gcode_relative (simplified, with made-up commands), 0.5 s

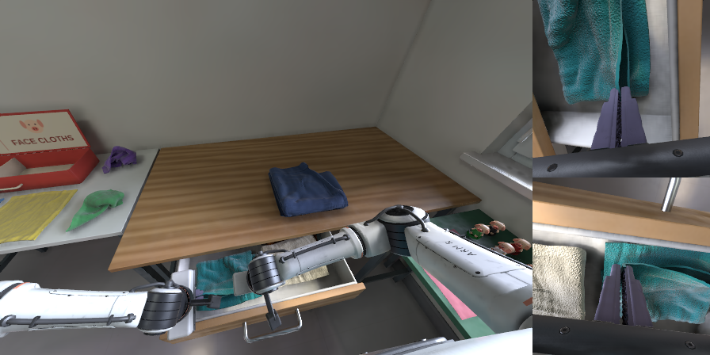R 351 -17 726, 23 11 -97, -1 99 11, 4. L 356 155 728, 33 0 -95, -95 1 -33, 3. Base. Head -12 42. Camera 152 -17 1369, 73 -15 -67, -21 -98 0

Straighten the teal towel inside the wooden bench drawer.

T1 G91 G1 X-8.5 Y0.1 Z-10.7 A-0.1 B6.4 C0.4 S0.0
T2 G91 G1 X-8.2 Y-0.4 Z-12.2 A-0.2 B6.8 C-0.3 S0.0
